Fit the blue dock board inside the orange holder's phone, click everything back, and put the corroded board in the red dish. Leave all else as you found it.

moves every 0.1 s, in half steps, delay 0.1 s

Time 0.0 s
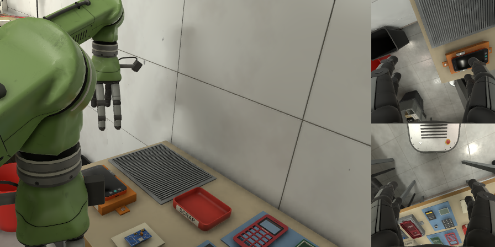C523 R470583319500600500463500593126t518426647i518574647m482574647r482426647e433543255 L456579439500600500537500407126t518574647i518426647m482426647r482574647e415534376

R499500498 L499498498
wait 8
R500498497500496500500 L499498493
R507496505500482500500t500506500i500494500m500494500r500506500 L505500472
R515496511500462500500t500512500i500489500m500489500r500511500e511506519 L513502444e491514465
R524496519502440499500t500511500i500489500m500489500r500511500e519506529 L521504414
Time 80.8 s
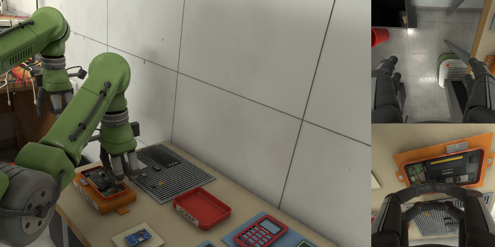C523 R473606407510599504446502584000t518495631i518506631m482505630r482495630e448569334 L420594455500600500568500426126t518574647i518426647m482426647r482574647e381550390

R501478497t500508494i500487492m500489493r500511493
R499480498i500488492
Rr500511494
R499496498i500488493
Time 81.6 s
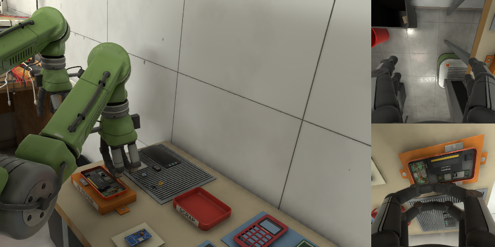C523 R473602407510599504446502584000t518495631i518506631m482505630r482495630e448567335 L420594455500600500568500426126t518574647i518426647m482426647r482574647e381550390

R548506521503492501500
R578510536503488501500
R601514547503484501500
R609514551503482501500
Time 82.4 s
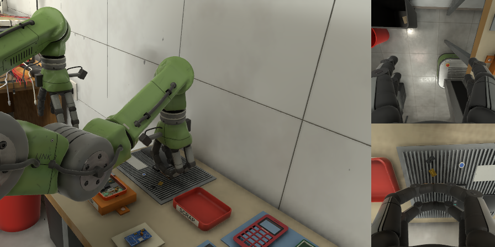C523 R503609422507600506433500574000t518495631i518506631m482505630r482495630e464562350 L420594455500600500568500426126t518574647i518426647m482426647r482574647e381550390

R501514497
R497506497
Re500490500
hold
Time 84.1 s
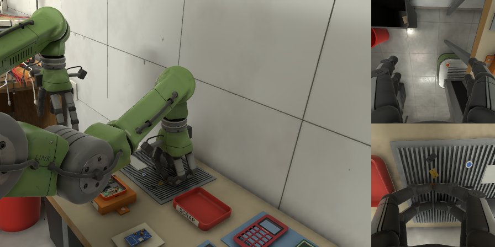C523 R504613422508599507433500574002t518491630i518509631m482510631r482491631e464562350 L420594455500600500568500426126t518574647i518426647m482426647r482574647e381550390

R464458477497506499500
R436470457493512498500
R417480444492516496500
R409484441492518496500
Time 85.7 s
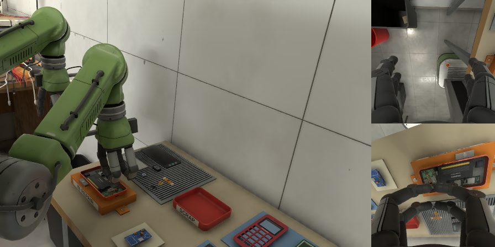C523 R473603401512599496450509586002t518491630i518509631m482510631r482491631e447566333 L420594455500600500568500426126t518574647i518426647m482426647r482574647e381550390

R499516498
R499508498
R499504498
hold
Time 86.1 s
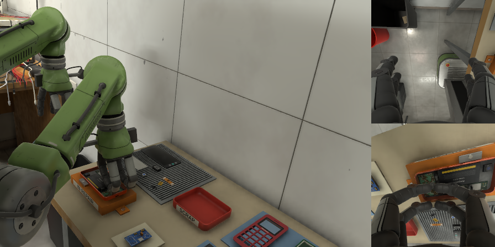C523 R473608401512599496450510586002t518491630i518509631m482510631r482491631e447568332 L420594455500600500568500426126t518574647i518426647m482426647r482574647e381550390

hold
Rt500502500i500497500m500497500r500503500
Rt500505500i500495500m500495500r500505500
Rm500495500
R499500498t500501500i500498499m500497499r500502499
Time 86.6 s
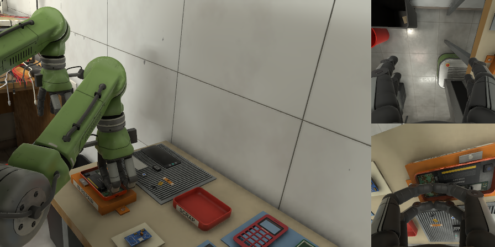C523 R473608401512599496450509586000t518493631i518507631m482507631r482493631e447568332 L420594455500600500568500426126t518574647i518426647m482426647r482574647e381550390

Rt500503498i500494496m500494496r500505497
Rt500507494i500487491m500487491r500512492
Rt500512491i500481486m500482486r500518487
hold
Rm500482487
Rr500517488
R499498498
R499496498
R499494498
R499492498
R499490498
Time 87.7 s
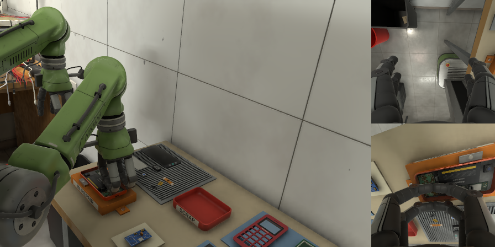C523 R473608401512599496449510586000t518493631i518506631m482505630r482495629e447568332 L420594455500600500568500426126t518574647i518426647m482426647r482574647e381550390

R499488498t500513491i500480485r500518488
R499492498
hold
hold
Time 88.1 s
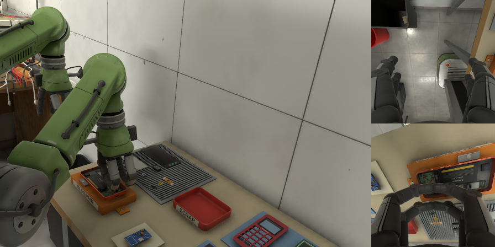C523 R472607401512599496450509586000t518494630i518506631m482505630r482495629e447567332 L420594454500600500568500426126t518574647i518426647m482426647r482574647e381550390

R501496497t500511492i500482487m500484489r500516490
R499492498t500509493i500484489m500485491r500514491
R499486498t500509494i500485490m500487492r500513492
R499480498t500508494i500486491r500512493
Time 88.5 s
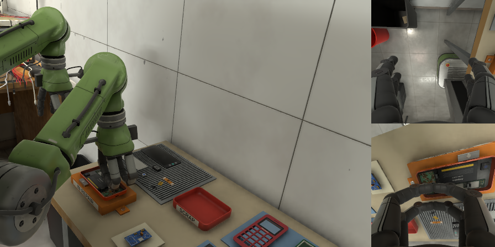C523 R473606401512599496450509586000t518494631i518506631m482505630r482495629e447567332 L420594455500600500568500426126t518574647i518426647m482426647r482574647e381550390

R499478496t500508495i500487492m500488493
R499480498r500511494
R499488498t500507495i500488492m500489493
Re500488500 Le500502500
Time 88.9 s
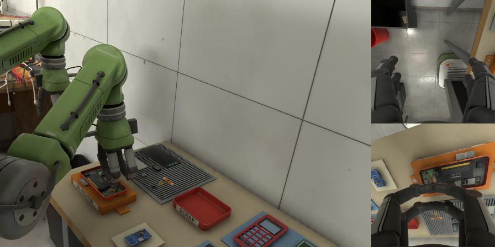C523 R473602401512599496450509586000t518494631i518506631m482505630r482495630e447564333 L420594455500600500568500426126t518574647i518426647m482426647r482574647e381550390

hold
Rm500489494r500510494
R502500499500498500500
R517500513502486499500
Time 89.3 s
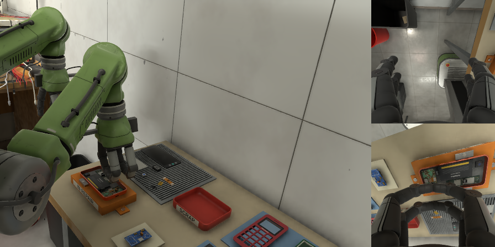C523 R473602401512599496450509586000t518494631i518506631m482505630r482495630e447563332 L420594454500600500568500426126t518574647i518426647m482426647r482574647e381550390

R537504527503472501500
R561508546505456502500
R576510560506442504500
R585510568508432506500
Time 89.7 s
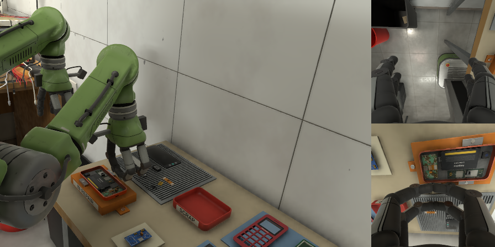C523 R478602406512599499438508578000t518494631i518506631m482505630r482495630e451563337 L420594454500600500568500426126t518574647i518426647m482426647r482574647e381550390

R588510569508430506500
R586510565510432503500
R578514560510438503500
R552528539507458502500
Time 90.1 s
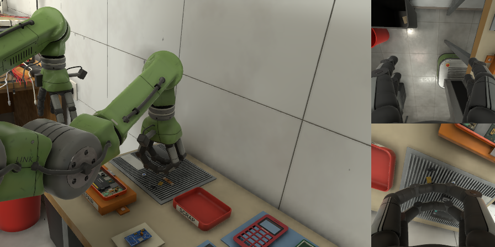C523 R498605422505600508407502536000t518494631i518506631m482505630r482495630e461558349 L420594455500600500568500426126t518574647i518426647m482426647r482574647e381550390

R525538517504480501500
R505530502
R499512498
R499504496
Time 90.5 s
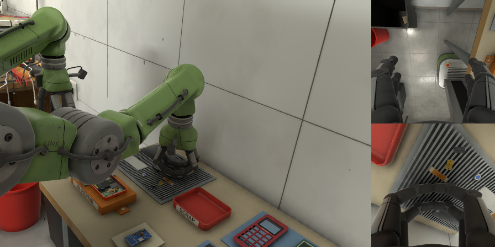C523 R505612428502599511401500517000t518494631i518506631m482505630r482495630e467556353 L420594455500600500568500426126t518574647i518426647m482426647r482574647e381550390

hold
hold
Rt500505497i500491495m500492496r500508496
Rt500502499i500497498m500497499r500503499
Rt500499500i500501500m500501500r500499500
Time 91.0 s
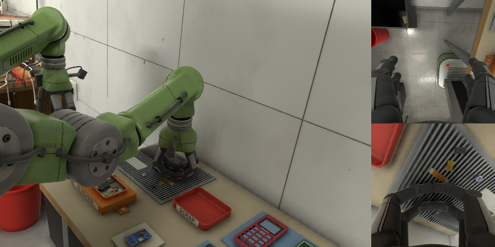C523 R505613427502599512401500517000t518494631i518506631m482505631r482495630e466557353 L420594455500600500568500426126t518574647i518426647m482426647r482574647e381550390

Rt500498500
Rt500497500i500503500m500501499r500498499
Rt500497500i500504500m500502500r500498500
Rm500502500r500498500
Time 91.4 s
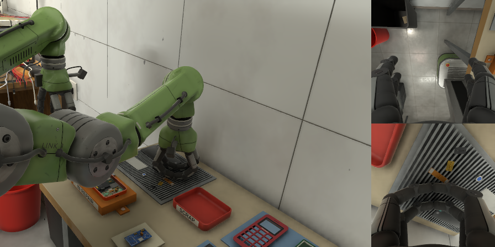C523 R505613427502599512401500517000t518492631i518507631m482507631r482493630e466557353 L420594455500600500568500426126t518574647i518426647m482426647r482574647e381550390

Rm500502500
Ri500500499
hold
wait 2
R497476497500502500500
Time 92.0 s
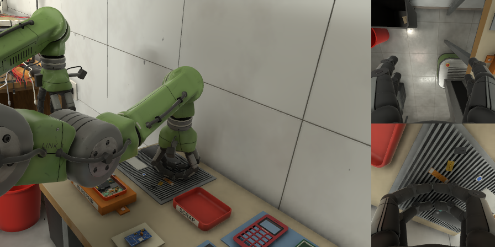C523 R505613427502599512401500517003t518490631i518509630m482509631r482491631e466557353 L420594455500600500568500426126t518574647i518426647m482426647r482574647e381550390

R488456491500508500500
R463456468497530497500
R435474442494554496500
R417484427492568494500
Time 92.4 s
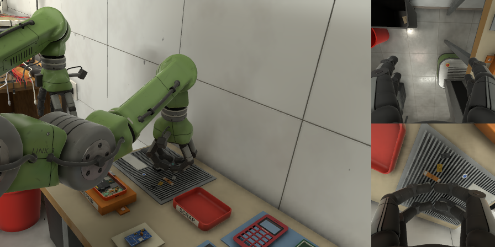C523 R500606423505599510405502531003t518490631i518509630m482509631r482491631e464557351 L420594455500600500568500426126t518574647i518426647m482426647r482574647e381550390

R413486422492572494500
R414488424492572494500
R419490427490568497500
R433492441490556497500
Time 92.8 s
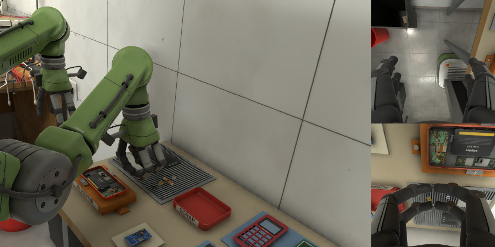C523 R483603408512599501432508573003t518490631i518509630m482510631r482491631e452563338 L420594454500600500568500426126t518574647i518426647m482426647r482574647e381550390

R451494456493542498500
R472498476496524499500
R490500489
hold
